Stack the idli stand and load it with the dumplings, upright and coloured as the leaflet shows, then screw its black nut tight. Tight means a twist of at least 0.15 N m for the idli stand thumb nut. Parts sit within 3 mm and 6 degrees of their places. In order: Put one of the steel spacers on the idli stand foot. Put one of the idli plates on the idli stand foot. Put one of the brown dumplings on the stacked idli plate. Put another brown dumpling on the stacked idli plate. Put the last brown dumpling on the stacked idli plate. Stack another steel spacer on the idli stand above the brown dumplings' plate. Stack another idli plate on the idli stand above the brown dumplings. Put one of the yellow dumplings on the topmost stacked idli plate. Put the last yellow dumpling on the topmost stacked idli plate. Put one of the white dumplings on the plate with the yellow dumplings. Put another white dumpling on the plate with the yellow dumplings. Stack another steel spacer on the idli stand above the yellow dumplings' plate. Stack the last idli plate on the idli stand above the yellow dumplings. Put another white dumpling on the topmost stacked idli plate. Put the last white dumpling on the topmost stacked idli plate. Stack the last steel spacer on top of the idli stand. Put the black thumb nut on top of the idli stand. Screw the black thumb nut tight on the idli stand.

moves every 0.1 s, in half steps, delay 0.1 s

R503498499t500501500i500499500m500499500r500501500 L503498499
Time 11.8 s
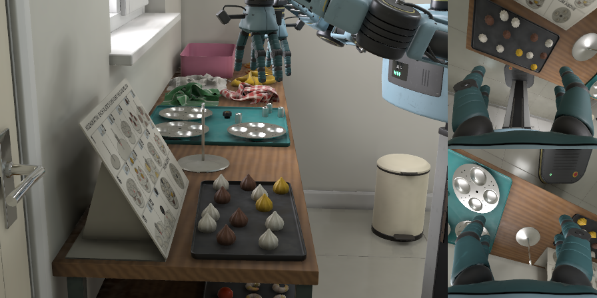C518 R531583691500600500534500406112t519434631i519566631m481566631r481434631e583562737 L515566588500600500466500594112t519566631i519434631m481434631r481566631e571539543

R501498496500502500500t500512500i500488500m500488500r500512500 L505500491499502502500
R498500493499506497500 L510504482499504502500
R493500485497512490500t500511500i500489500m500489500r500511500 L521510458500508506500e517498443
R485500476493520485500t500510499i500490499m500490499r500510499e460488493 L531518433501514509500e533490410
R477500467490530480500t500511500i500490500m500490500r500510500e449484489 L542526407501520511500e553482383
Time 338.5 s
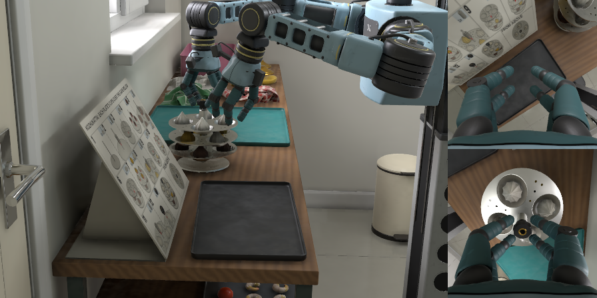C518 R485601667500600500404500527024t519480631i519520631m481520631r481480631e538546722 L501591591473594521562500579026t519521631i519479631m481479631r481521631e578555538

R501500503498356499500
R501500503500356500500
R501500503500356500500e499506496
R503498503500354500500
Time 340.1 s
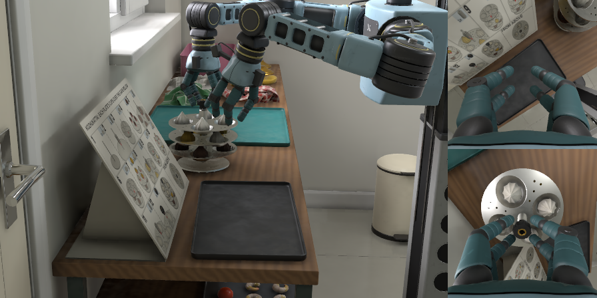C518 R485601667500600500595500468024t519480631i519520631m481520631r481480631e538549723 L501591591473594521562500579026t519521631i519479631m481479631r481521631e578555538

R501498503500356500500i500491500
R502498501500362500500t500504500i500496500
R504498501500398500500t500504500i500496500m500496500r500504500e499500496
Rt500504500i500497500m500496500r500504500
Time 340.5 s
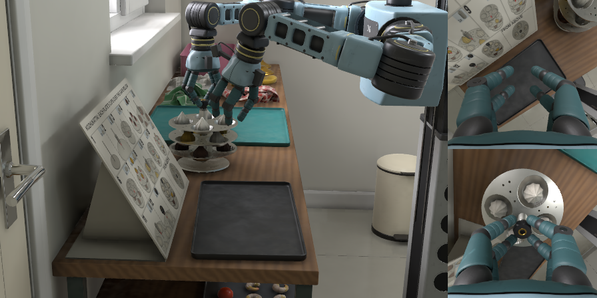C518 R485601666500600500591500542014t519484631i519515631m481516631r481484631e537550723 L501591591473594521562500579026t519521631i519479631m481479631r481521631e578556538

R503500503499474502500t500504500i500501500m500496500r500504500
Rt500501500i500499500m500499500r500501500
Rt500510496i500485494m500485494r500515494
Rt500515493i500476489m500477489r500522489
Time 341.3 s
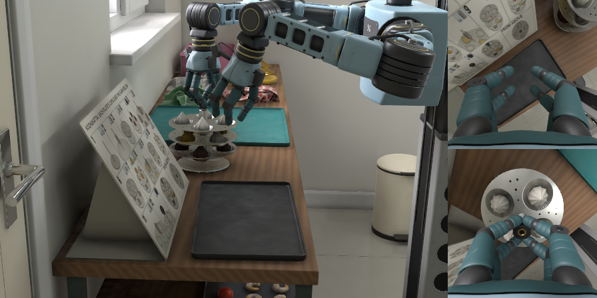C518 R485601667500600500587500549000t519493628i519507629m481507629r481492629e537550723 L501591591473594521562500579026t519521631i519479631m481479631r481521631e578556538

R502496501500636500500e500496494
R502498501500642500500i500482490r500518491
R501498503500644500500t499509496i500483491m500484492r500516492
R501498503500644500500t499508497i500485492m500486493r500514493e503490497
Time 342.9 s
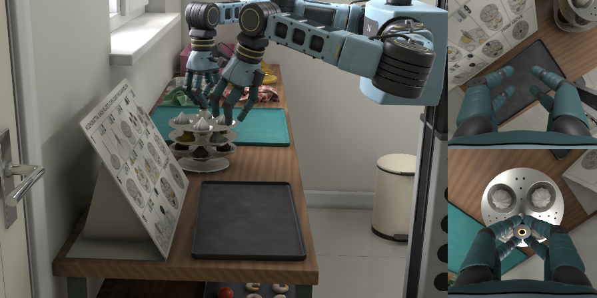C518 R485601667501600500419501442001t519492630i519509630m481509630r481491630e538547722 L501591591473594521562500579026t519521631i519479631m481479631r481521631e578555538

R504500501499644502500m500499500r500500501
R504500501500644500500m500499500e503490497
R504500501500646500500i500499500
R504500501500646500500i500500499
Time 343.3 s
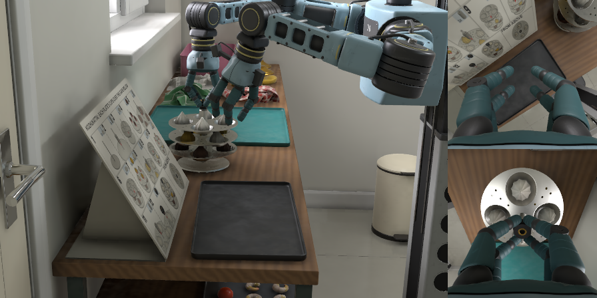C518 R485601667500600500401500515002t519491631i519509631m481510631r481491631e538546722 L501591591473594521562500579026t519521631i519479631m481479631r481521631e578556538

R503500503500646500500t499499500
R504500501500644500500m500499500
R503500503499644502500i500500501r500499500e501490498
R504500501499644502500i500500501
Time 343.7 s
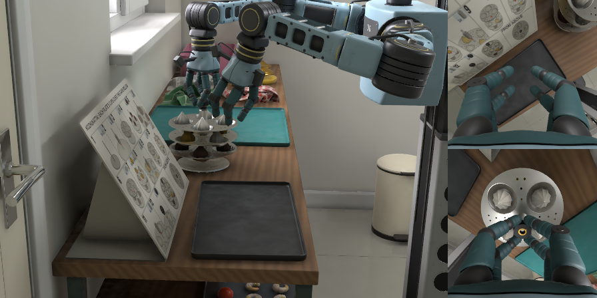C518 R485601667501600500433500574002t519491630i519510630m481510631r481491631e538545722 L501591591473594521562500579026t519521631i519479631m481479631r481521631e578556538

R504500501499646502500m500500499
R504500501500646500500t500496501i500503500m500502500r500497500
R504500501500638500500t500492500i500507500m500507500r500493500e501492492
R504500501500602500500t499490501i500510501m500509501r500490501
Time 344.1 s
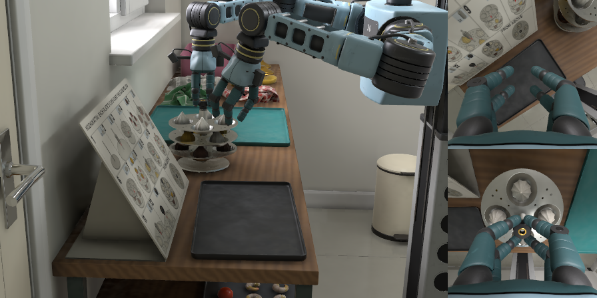C518 R485601667500600500513500599004t519490631i519510631m481510630r481490630e538544722 L501591591473594521562500579026t519521631i519479631m481479631r481521631e578555538

R503500503500560500500t499491501i500510501m500510501r500490501
R503498503t500495500i500508500r500493500
Rt500498500m500503500r500497500
R501498503i500501500
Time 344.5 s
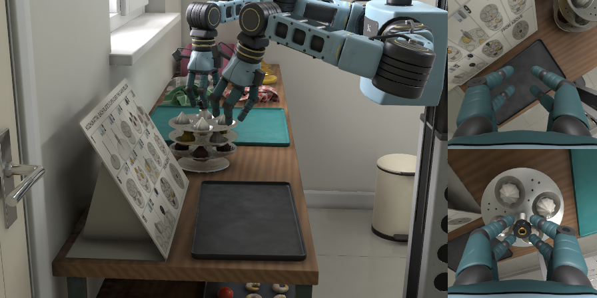C518 R485601667500600500546500589024t519480631i519520631m481520631r481480631e539543722 L501591591473594521562500579026t519521631i519479631m481479631r481521631e578556538

hold
R502498501500494500500
R502498501500458500500i500499500
R501500503500416500500
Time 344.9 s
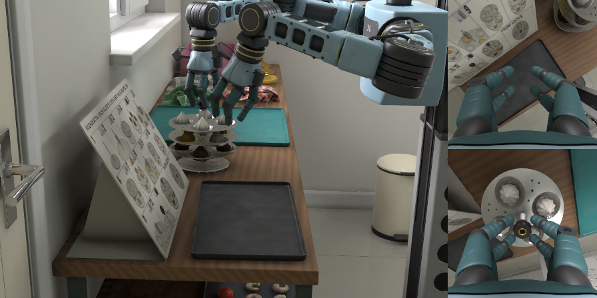C518 R485601666500600500545500589024t519480631i519520631m481520631r481480631e538543722 L501591591473594521562500579026t519521631i519479631m481479631r481521631e578556538

R501500503500382500500
R501498503500364500500e499510497
R501498503499358502500
R503498503500356500500
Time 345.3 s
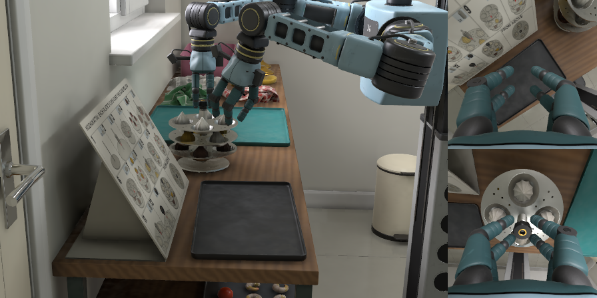C518 R485601667500600500487500599024t519480631i519520631m481520631r481480631e538544722 L501591591473594521562500579026t519521631i519479631m481479631r481521631e578556538

R503498503500356500500e500506500
R501498503500354500500
R501498503498354499500
R501500503498354499500
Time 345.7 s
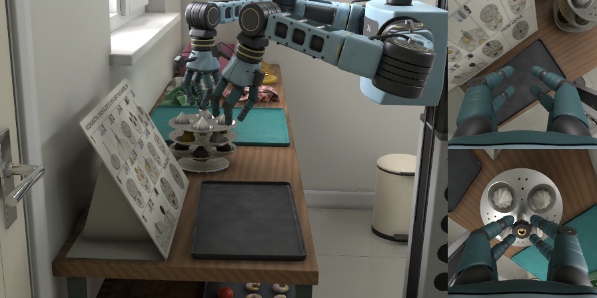C518 R485601667500600500422500562024t519480631i519520631m481520631r481480631e538545722 L501591591473594521562500579026t519521631i519479631m481479631r481521631e578556538

R501500503500356500500e501506498
R504500501500356500500
R504498501500356500500
R504498501500356500500
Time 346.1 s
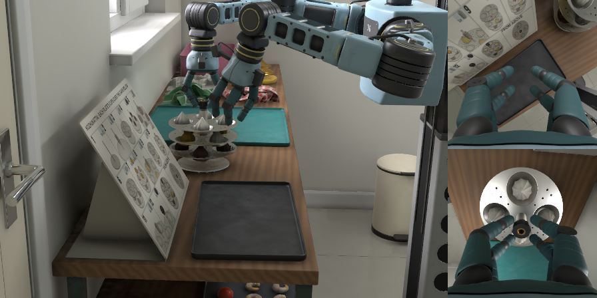C518 R485601667500600500400500499024t519480631i519520631m481520631r481480631e538546722 L501591591473594521562500579026t519521631i519479631m481479631r481521631e578555538

R501498503500356500500e499506496
R501500503500354500500
R501500503500354500500
R504500501500354500500e499502496
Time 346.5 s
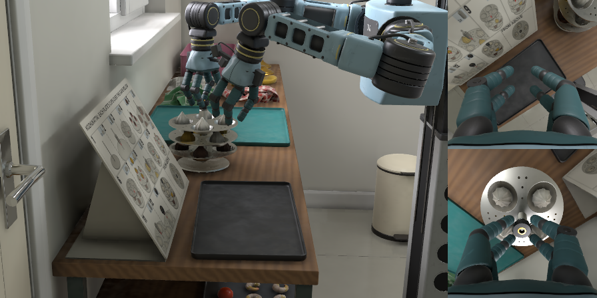C518 R485601667500600500436500423024t519480631i519520631m481520631r481480631e538547722 L501591591473594521562500579026t519521631i519479631m481479631r481521631e578555538

R504498501500356500500
R504498501500356500500
R503498503500356500500
R503500503500356500500e498506495
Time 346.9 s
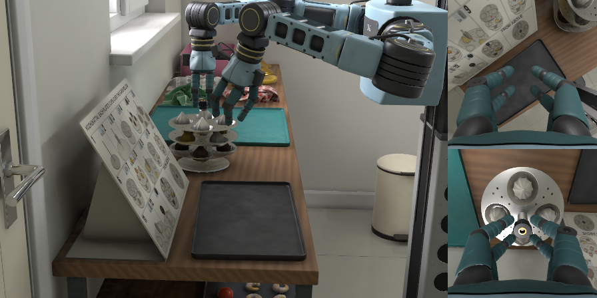C518 R485601667500600500509500400024t519480631i519520631m481520631r481480631e538548722 L501591591473594521562500579026t519521631i519479631m481479631r481521631e578555538

R503498503500354500500
R501498503500354500500
R502498501500354500500e500504494
R502500501499356502500
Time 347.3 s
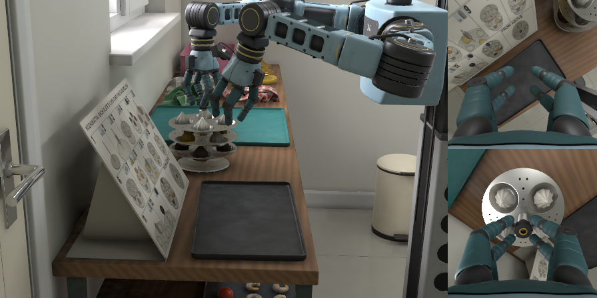C518 R485601667500600500576500435024t519480631i519520631m481520631r481480631e538549723 L501591591473594521562500579026t519521631i519479631m481479631r481521631e578555538

R504500501499356502500
R503500503499356502500t500505500i500495500m500495500r500505500e498500499
R503498503500356500500
R503498503500362500500t500505500i500495500m500495500r500505500
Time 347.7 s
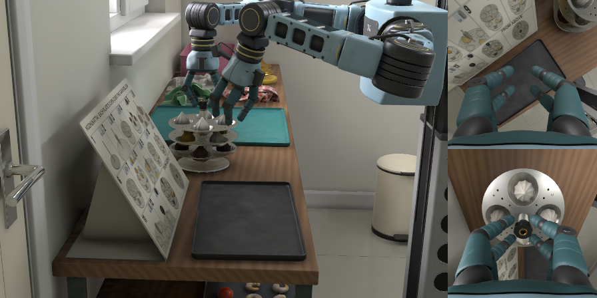C518 R485601667500600500600500506020t519482631i519518631m481518631r481482631e537550723 L501591591473594521562500579026t519521631i519479631m481479631r481521631e578555538

R504498501500398500500t500505500i500495500m500495500r500505500
R502500501500440500500t500501500i500499500m500499500r500501500
Rt500508497i500488496m500489496r500512496
Rt500516492i500476488m500477488r500523488
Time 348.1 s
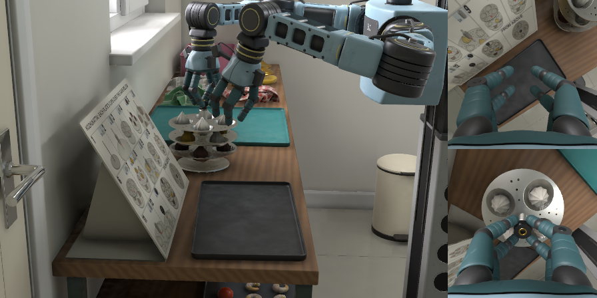C518 R485601666500600500583500556011t519487631i519514631m481514631r481486631e537550723 L501591591473594521562500579026t519521631i519479631m481479631r481521631e578555538

Rt500513494i500480490m500480490r500520490
Rt500511495i500481490m500480490r500518491
R501496503499506502500t500510495i500480489m500479489r500519490
R501496503499542502500t500512495i500479488m500478488r500521489
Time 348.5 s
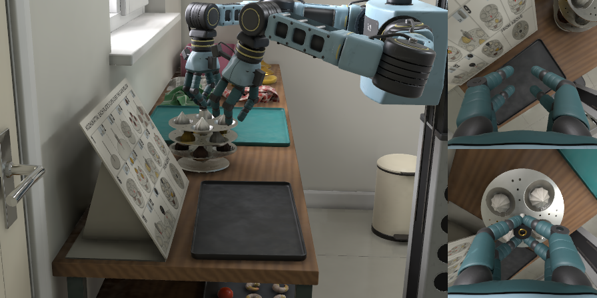C518 R485602667500600500582500558000t519493628i519508629m481509629r481492629e537550722 L501591591473594521562500579026t519521631i519479631m481479631r481521631e578555538

R501496503499586502500t499512494i500477487m500477487r500522487e502494501
R501496503500620500500t499510495i500480488m500479488r500521488
R501496503500638500500t499508496i500482490m500481490r500518490
R501496503500644500500t499506497i500485492m500484492r500515492
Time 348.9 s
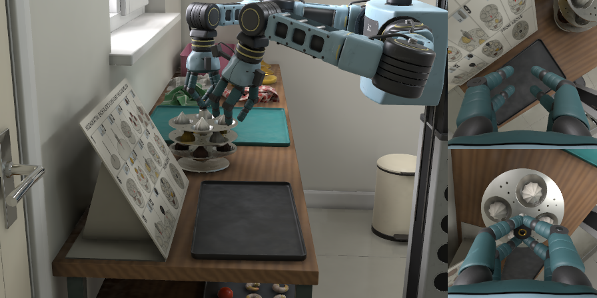C518 R485602667500600500598500519000t520495628i519507629m481508629r481493629e537550723 L501591591473594521562500579026t519521631i519479631m481479631r481521631e578555538

R501496503500646500500t499505498i500487493m500486493r500514493e500494494
R501496503500646500500t499504498i500488494m500487494r500512494
R501496503500648500500t499504499i500489495m500488495r500511495
R501496503500648500500t499503499r500510496e500492494
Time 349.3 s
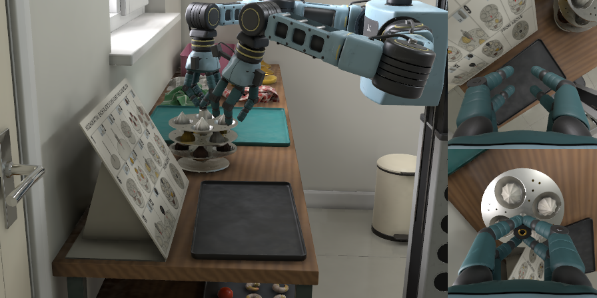C518 R485602667500600500589500454000t519495628i519507629m481508629r481493629e538549723 L501591591473594521562500579026t519521631i519479631m481479631r481521631e578556538

R501498503500648500500i500490496m500489496
R501498503500648500500t499503499i500491496m500490496r500509496
R501498503500648500500t499502499i500493497m500492497r500507497
R501498503500648500500t499500500i500495498m500494498r500505498e500494494
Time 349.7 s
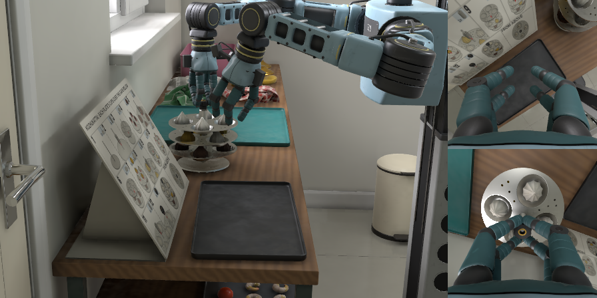C518 R485602667500600500522500402000t519494629i519508630m481509630r481492630e538549723 L501591591473594521562500579026t519521631i519479631m481479631r481521631e578555538

R501498503500646500500t499499501i500497499m500496499r500503499
R501498503500646500500t499499501i500498499m500497499r500502499
R501498504500648500500t499499501i500499500m500498500r500502500
R501498504500648500500t499499501r500502500e501492496
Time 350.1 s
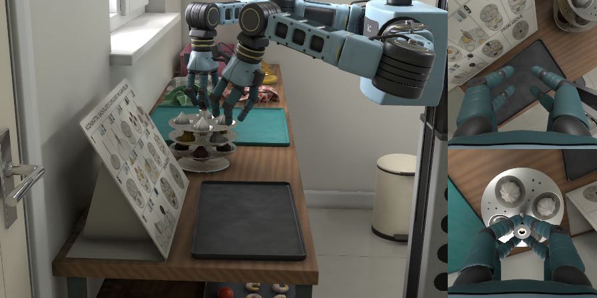C518 R485601666500600500456500410000t519493630i519508630m481509630r481491630e538548722 L501591591473594521562500579026t519521631i519479631m481479631r481521631e578556538

R501500504500648500500t499498501i500501500m500499500r500501500
R501500503500646500500
R501500503499646502500m500499500
R501500503499646502500e501492498
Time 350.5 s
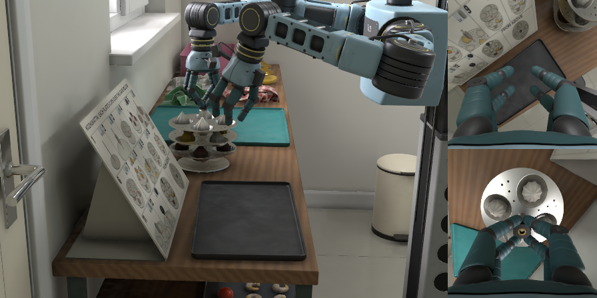C518 R485601666501600500403501476000t519492630i519508630m481509631r481490631e538547722 L501591591473594521562500579026t519521631i519479631m481479631r481521631e578556538

R501500503499646502500m500500499r500501500
R501500503500646500500
R503500503500646500500
R501500503500646500500r500501500e501494496
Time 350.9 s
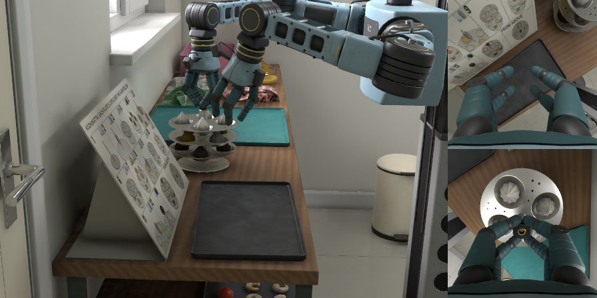C518 R485601667500600500410500543001t519492630i519508630m481510630r481490631e538546722 L501591591473594521562500579026t519521631i519479631m481479631r481521631e578556538

R501500503500644500500i500501501
R501500503500644500500m500500501
R501500503500644500500t499498501r500500499e503490497
R501500503500646500500t499496501i500504501m500502501r500497500
